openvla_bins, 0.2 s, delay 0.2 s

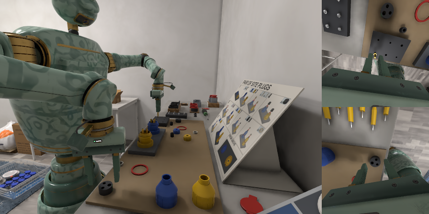R -139 173 391, 1 98 22, -99 5 -15, 49. L -15 15 948, 1 98 22, -19 22 -96, 17. Camera 303, -1 -98 -22

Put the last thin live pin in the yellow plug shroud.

128 128 128 128 128 128 113 127 129 128 128 128 128 39
